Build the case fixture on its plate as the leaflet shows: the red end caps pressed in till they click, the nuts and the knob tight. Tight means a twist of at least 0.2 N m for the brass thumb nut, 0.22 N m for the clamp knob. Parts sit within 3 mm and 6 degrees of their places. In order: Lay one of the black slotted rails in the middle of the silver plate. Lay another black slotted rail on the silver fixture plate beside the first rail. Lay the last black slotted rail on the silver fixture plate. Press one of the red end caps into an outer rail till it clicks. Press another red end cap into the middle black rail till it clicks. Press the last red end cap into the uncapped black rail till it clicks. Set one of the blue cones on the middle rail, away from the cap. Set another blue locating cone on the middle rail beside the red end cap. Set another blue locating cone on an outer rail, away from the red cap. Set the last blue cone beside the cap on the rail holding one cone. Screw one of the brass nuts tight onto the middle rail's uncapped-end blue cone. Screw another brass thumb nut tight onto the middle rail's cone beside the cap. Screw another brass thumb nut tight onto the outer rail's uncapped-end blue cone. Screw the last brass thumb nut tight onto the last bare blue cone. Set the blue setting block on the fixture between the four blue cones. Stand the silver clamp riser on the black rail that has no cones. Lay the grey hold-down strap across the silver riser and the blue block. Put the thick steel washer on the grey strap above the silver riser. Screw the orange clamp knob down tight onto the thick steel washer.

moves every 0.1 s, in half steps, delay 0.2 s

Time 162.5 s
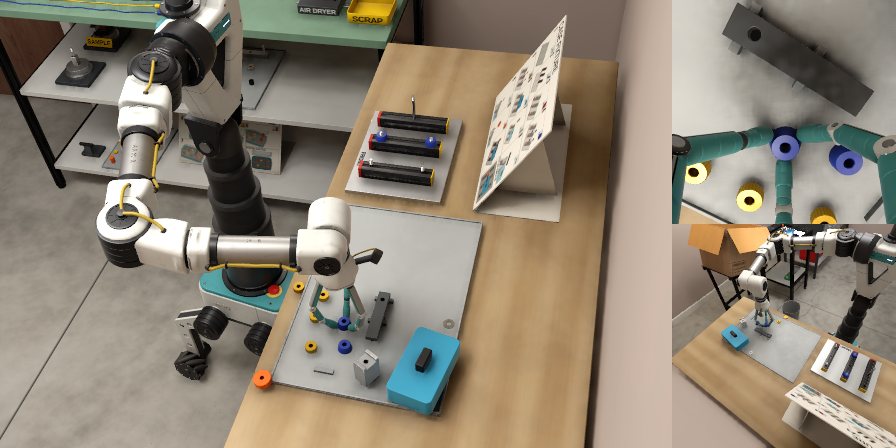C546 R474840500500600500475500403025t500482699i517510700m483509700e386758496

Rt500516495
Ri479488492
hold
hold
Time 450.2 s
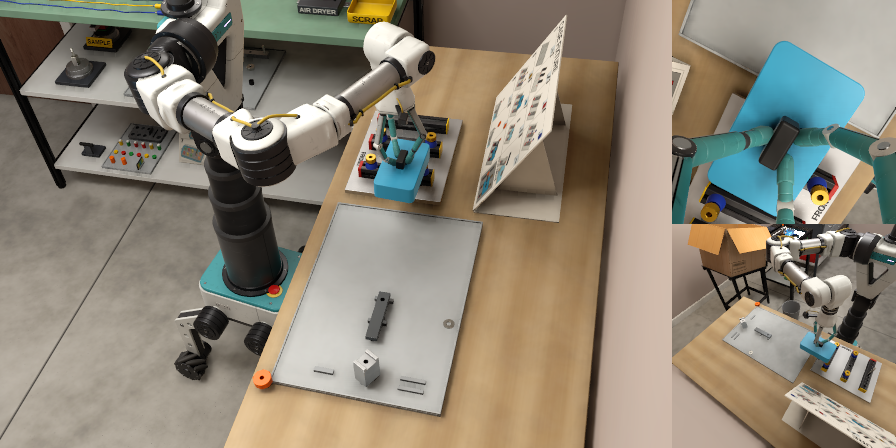C546 R509807587504600498405504532018t500483702i512508699m488508699e449737521

R498496615499496498500
R495502589
R495506559
R497506529502498499500
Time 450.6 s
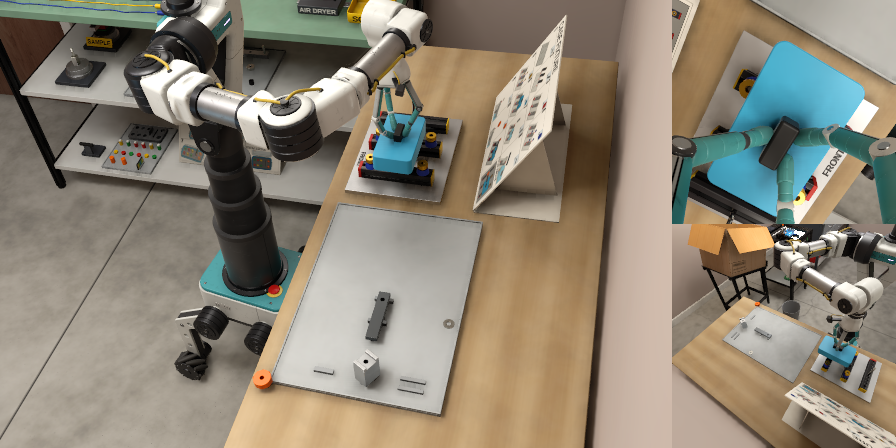C546 R508807610505600498404505529018t500483702i512508699m488508699e461736534

R498502511
hold
hold
hold
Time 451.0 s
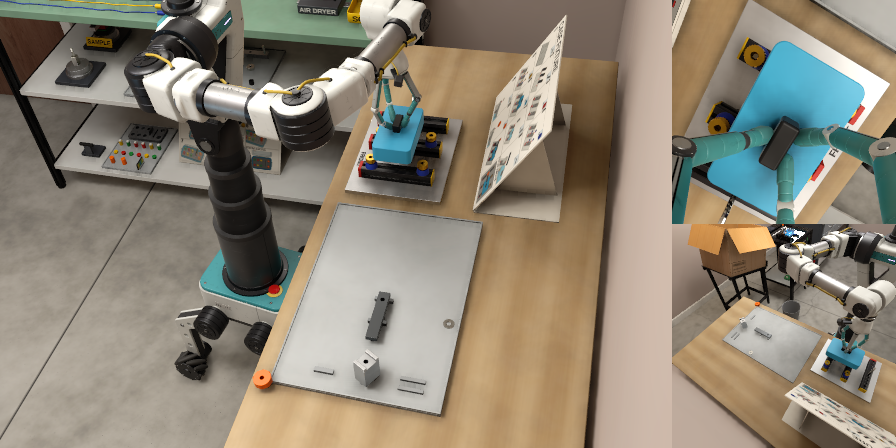C546 R508809617506600499404506528018t500483702i512508699m488508699e464736539

hold
hold
hold
R501498502
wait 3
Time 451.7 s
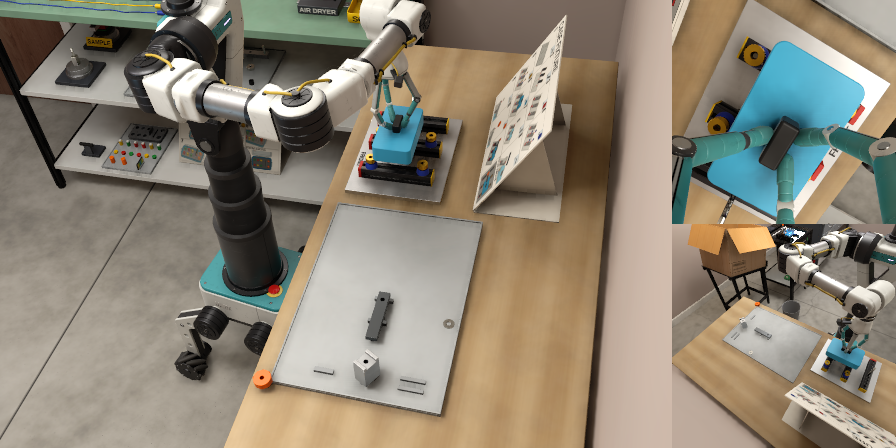C546 R508809617506600499404506528018t500483702i512508699m488508699e464736538

hold
R499498503497500499500
R499500503
R501502504
R501504504497500499500
R503506503
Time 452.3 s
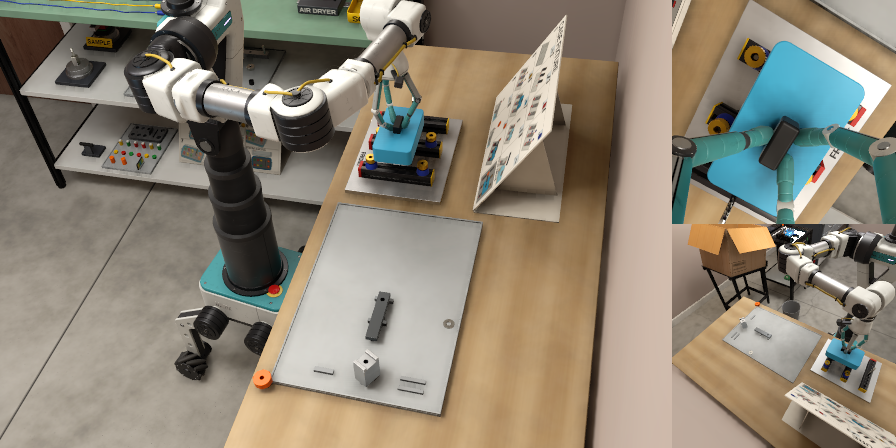C546 R508809617506600498404506528018t500483702i512508699m488508699e465736539

R501508504
R499508504
R499510503
R499510503
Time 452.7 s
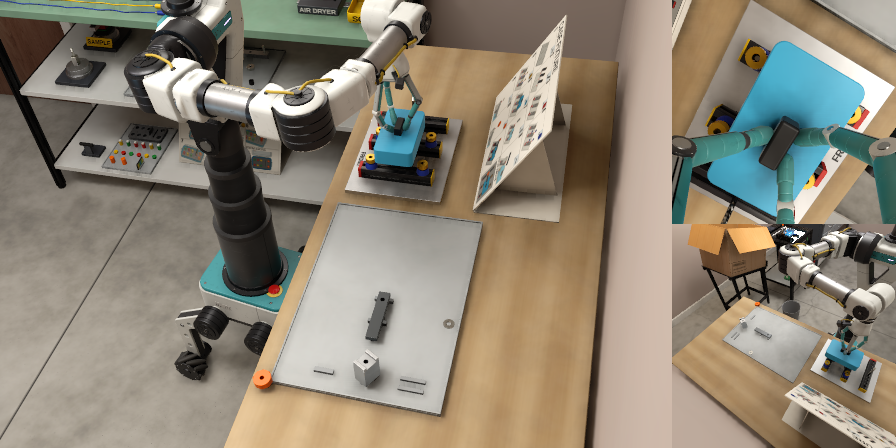C546 R509811617506600497404507528018t500483702i512508699m488508699e465737539

R499510503
R499508503
R499508503
R499508503
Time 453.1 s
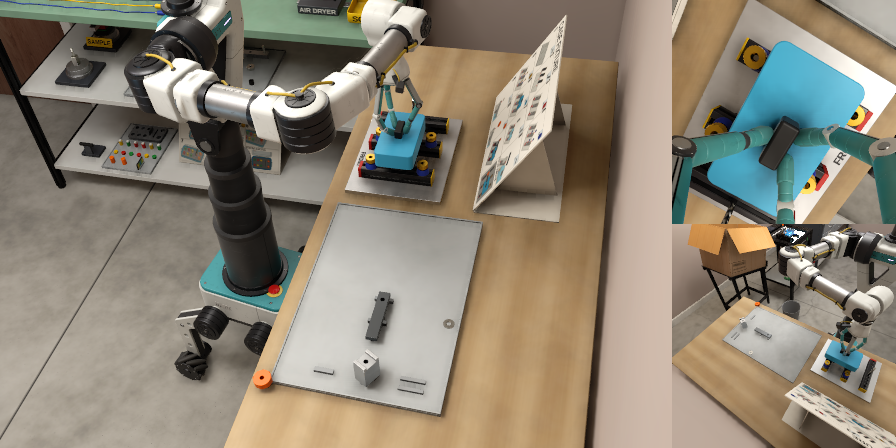C546 R509813617506600497404507528018t500483702i512508699m488508699e465738539

R499510503
R499510503
R497510503
R497510503
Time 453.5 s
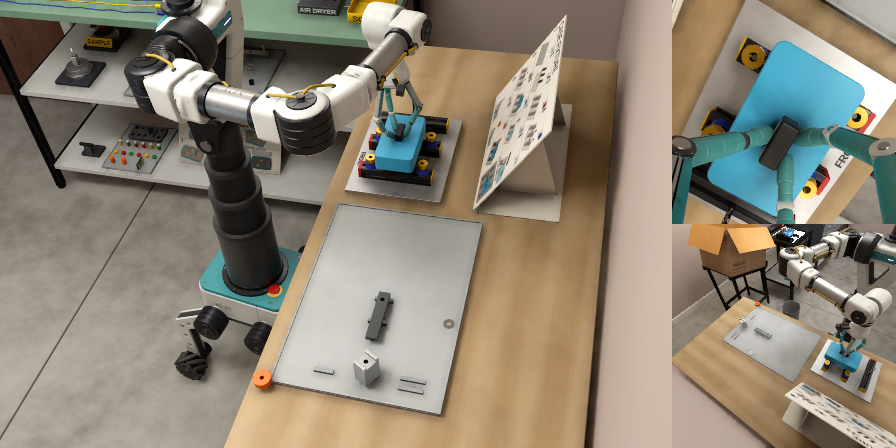C546 R509815617506600497404507528018t500483702i512508699m488508699e465739539

R499510503
R499510503
R499508503
R499508504
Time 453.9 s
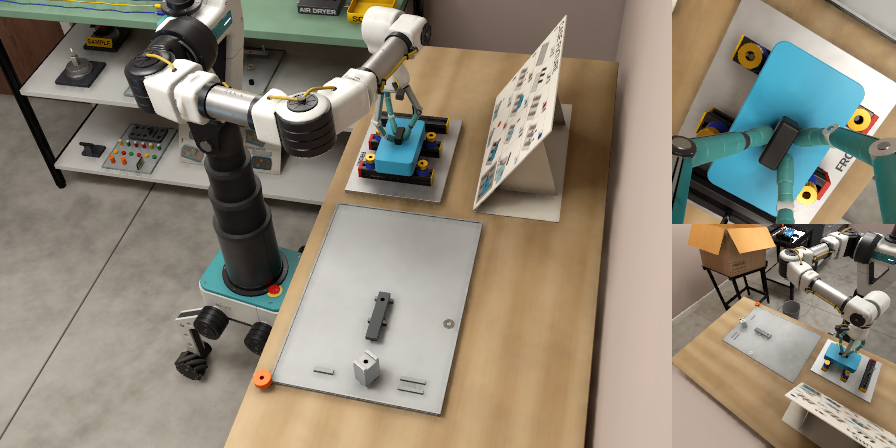C546 R509818617506600497404507528018t500483702i512508699m488508699e466741539

R499508504
R499508503
R499496503
hold
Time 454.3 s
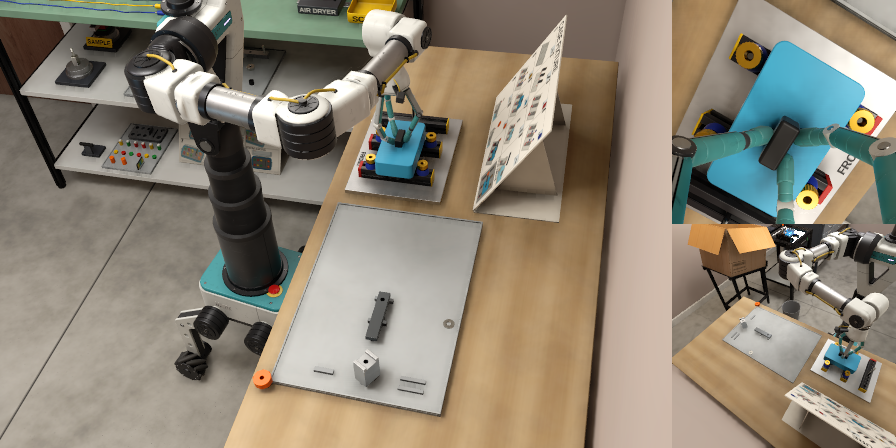C546 R509820617506600497404507528018t500483702i512508699m488508699e466742539

hold
hold
hold
hold
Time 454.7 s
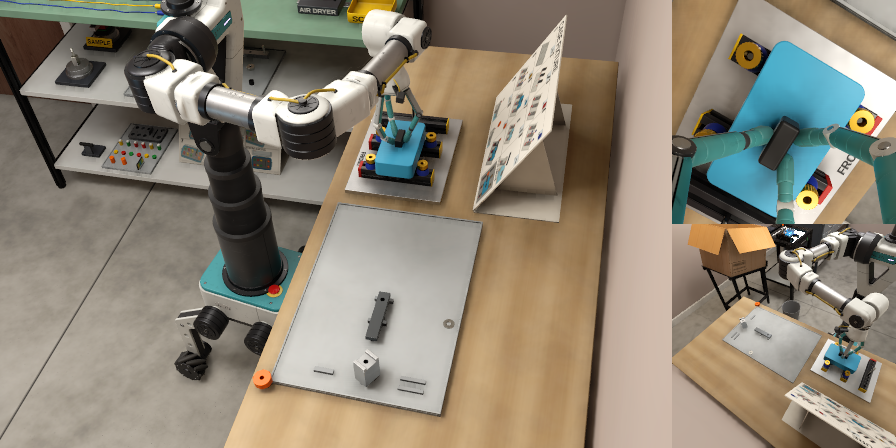C546 R509820617506600497404507528019t500483702i512509699m488509699e466742539

R499498503t500507498i500499500m500499500
Rt500502500
Rt500499500i501500500m499500500
Rt500499500i501500500m499500500
Rt500498500i502500500m498500500
Rt500498500i502501500m498501500
Rt500492499i507503500m493503500
Rt500490498i512505500m488505500
Rt500488498i515507500m485507500
Rt500488498i515508500m484508500
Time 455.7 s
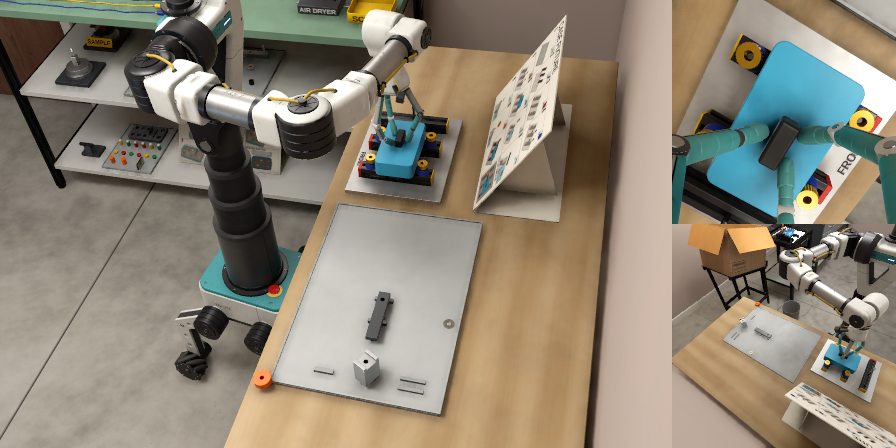C546 R509820617506600497404507528031t500476702i517512699m483512699e466742539

Rt500490499i511506500
Ri505502500m495503500
Rt500498500m499500500
hold
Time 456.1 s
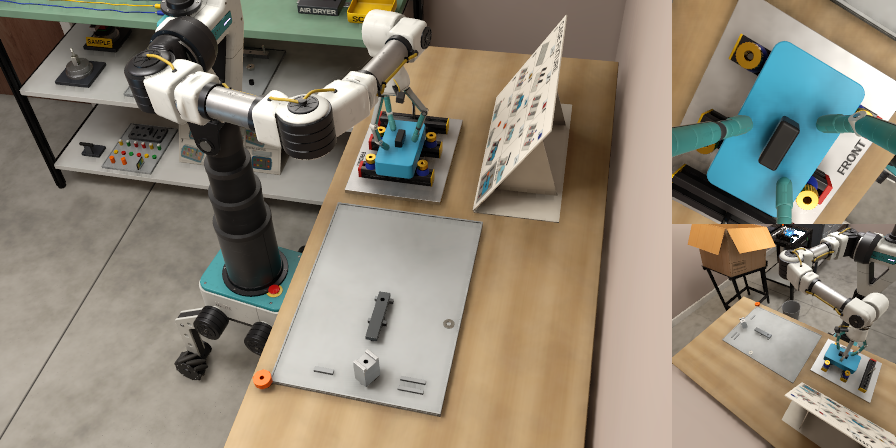C546 R509820617506600497404507528066t500461700i534520699m466520699e466742539

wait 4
R499492503
R499478503
R499460496
R494446477500502500500
R489446449500506500500
R483462415501508502500
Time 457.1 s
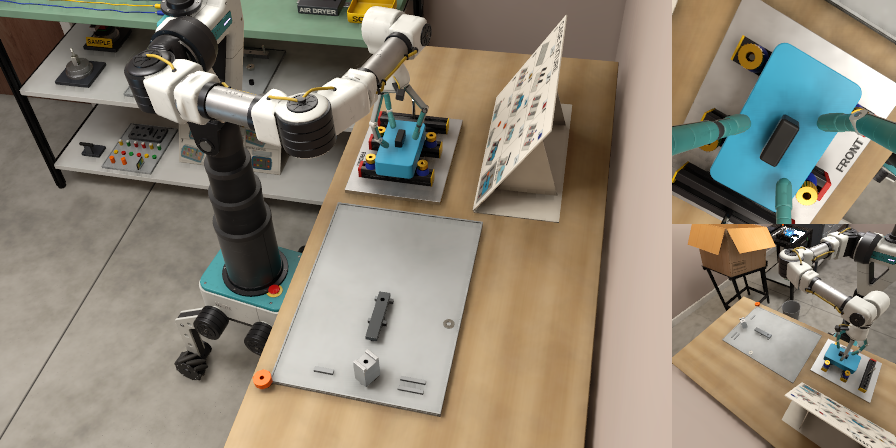C546 R509817616506600497404507528067t500460700i534520699m465520699e465740539

R479482391501510502500
R477494379501512502500
R475498375501514502500
R476498377501514502500
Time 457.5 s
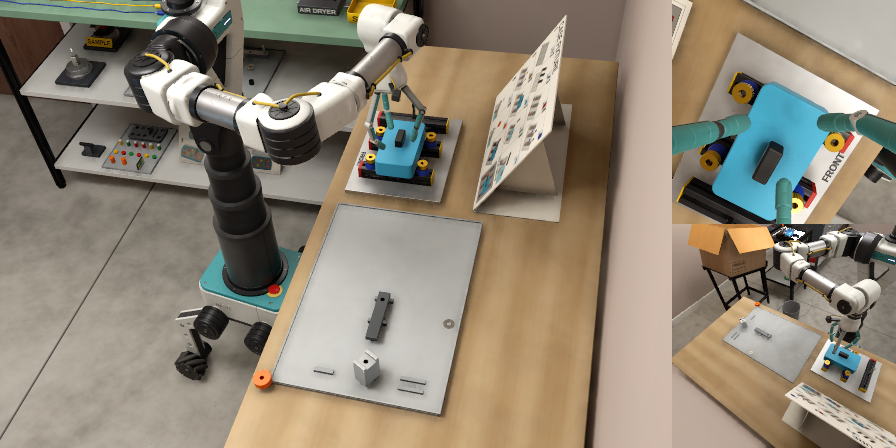C546 R507810604506600497405507532067t500460700i534520699m465520699e457737529

R477498379501512502500
R477498379501512502500
R479498378501512502500e411502444
R476498377501514502500
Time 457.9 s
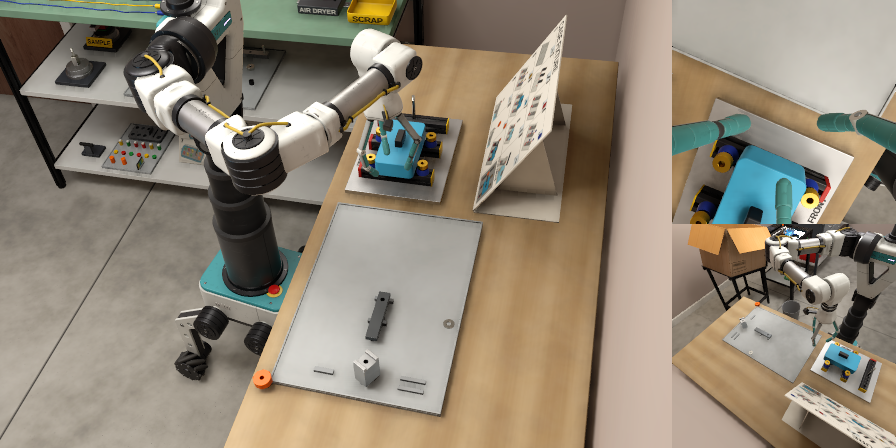C546 R503810581505600498408505539067t500460700i534520699m465520699e442739515

R476498377499514503500
R476498377499512503500
R477498379501512502500
R477498379500512500500
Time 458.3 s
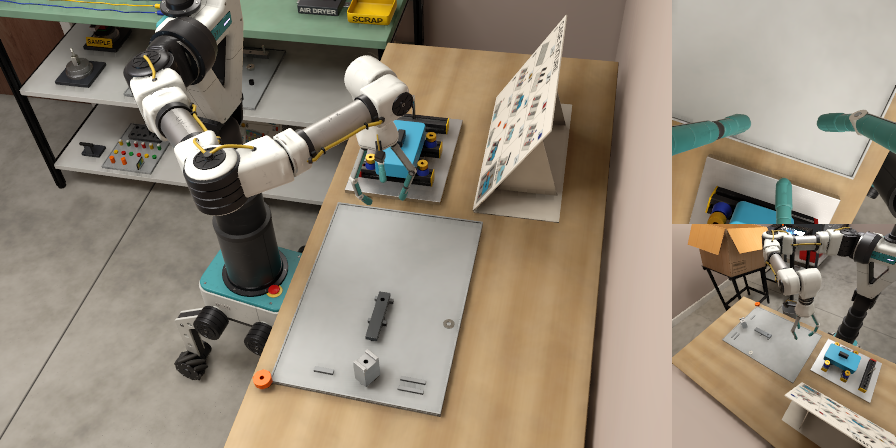C546 R499810559504600499412504547067t500460700i534520699m465520699e426740505

R476498377500514500500
R476496377498512501500
R477496379499512503500
R479496378499512503500e447498489
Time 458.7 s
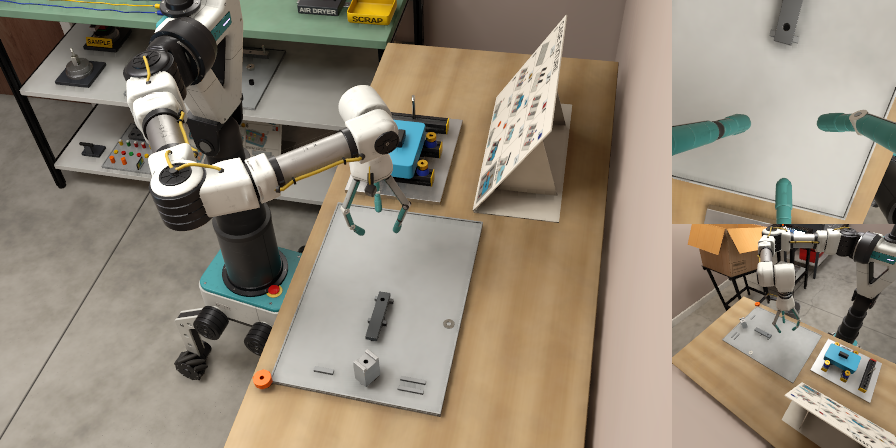C546 R495810537503600499415503553067t500460700i534520699m465520699e412742500

R479498378501514502500
R476498377500514500500
R476498377500512500500
R476498377498512501500
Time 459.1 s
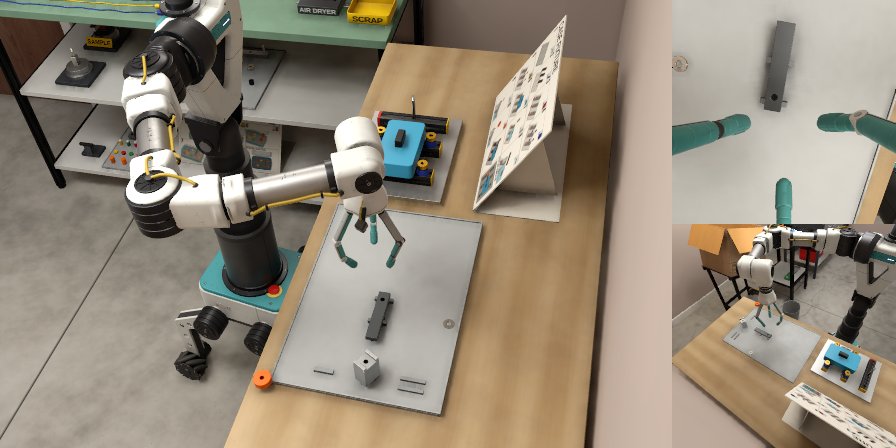C546 R491810514502600500420502559067t500460700i534520699m465520699e402742498

R476496377499512503500
R477498379499512503500
R478502383498512501500
R480520395498512501500
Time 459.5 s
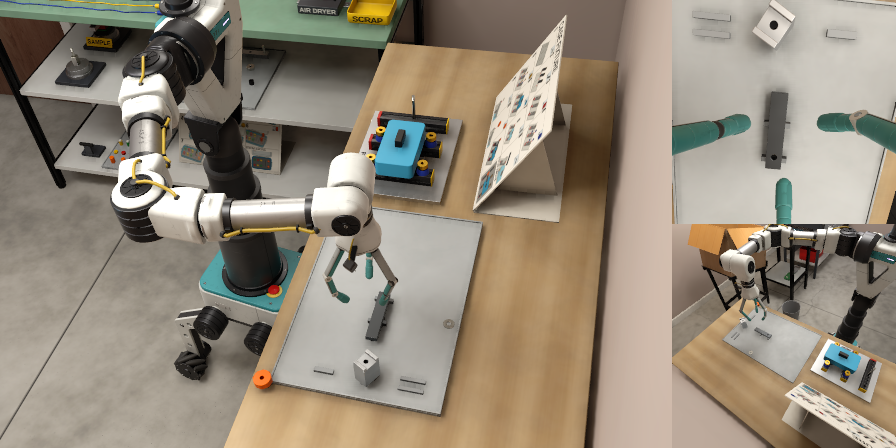C546 R487810492501600500424501565067t500460700i534520699m465520699e397743497

R483536415498510501500
R489544449
R494538477
R497522497
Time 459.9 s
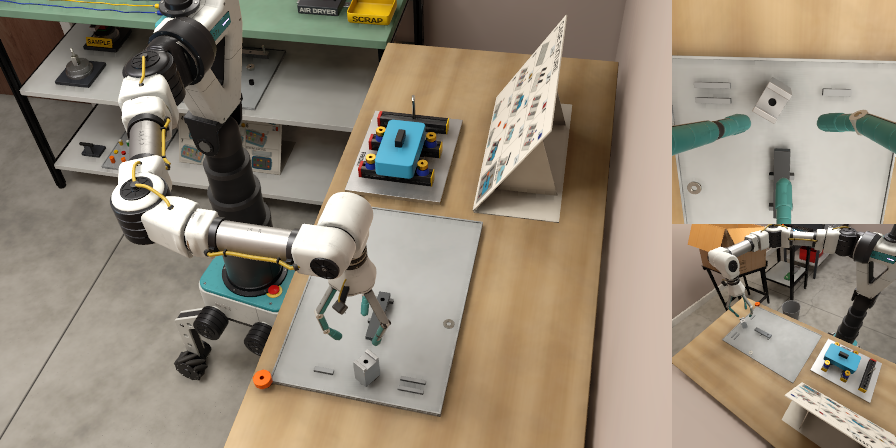C546 R483813472500600501429500571067t500460700i534520699m465520699e397745497

hold
R499498504
hold
hold
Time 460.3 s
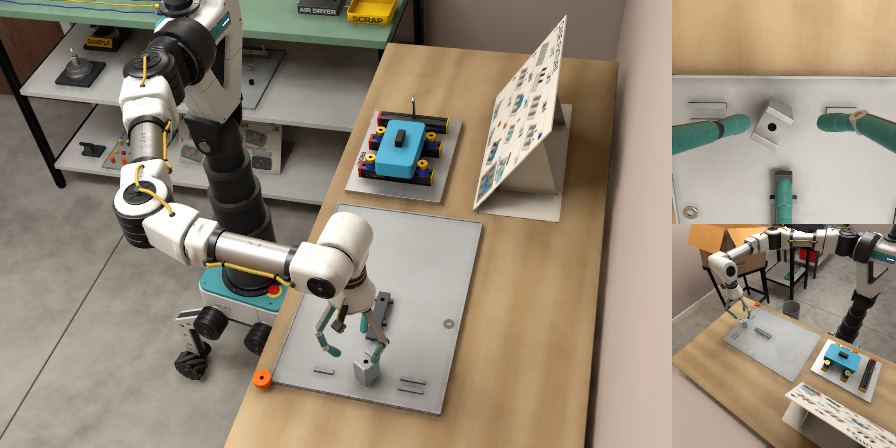C546 R483819469500600500430500571067t500460700i534520699m465520699e397746497

hold
hold
R499496504
hold
R499494504
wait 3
R499512504
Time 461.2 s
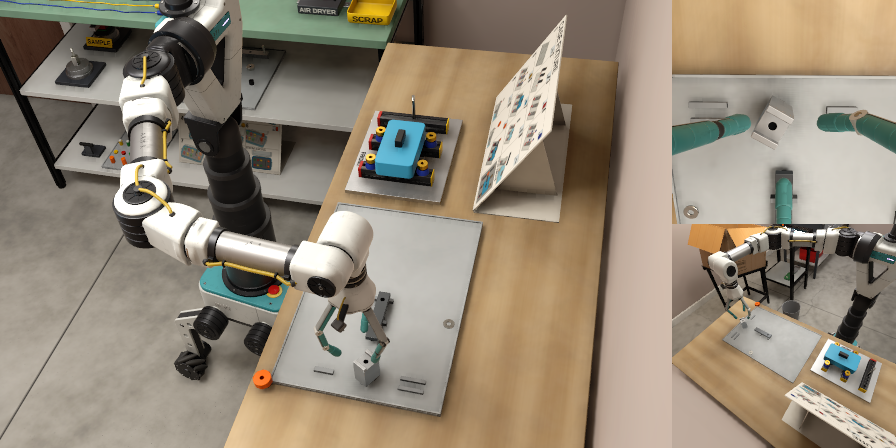C546 R483818469500600500430500571067t500460700i534520699m465520699e397746497

R499530504
R500546506
R498552507e500514500
R500548506
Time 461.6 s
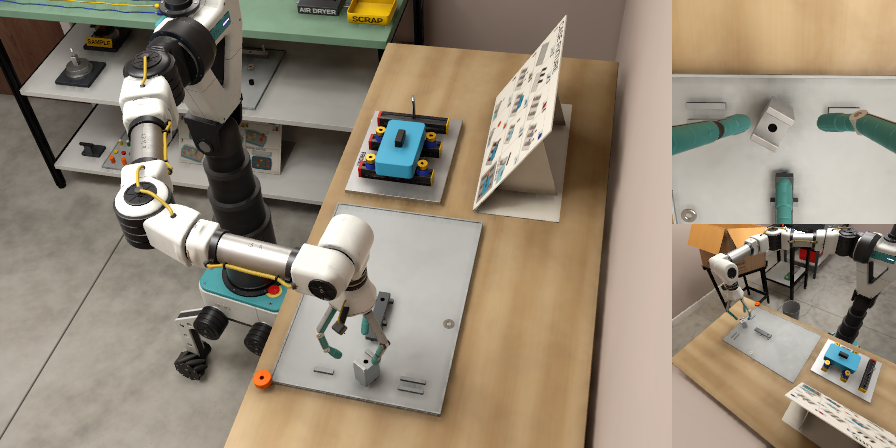C546 R483822469500600500430500571067t500460700i534520699m465520699e397747497

R498540505
R499528504
R497522503
hold
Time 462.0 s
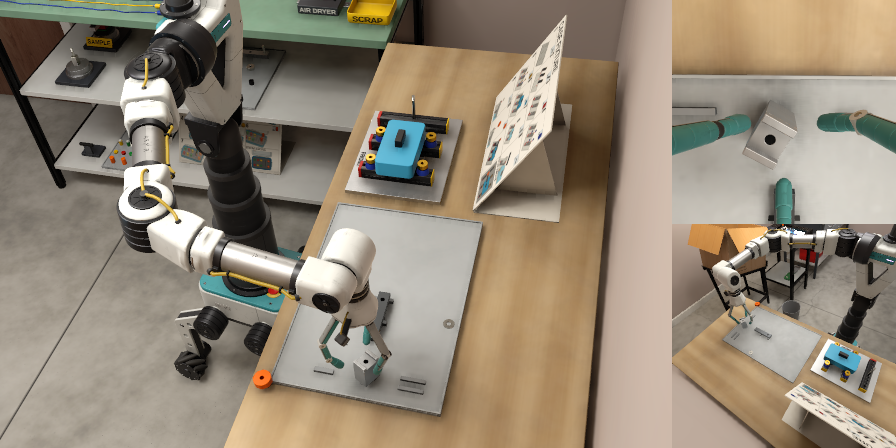C546 R483830470500600500430500571067t500460700i534520699m465520699e398749496

R499504503
hold
hold
hold
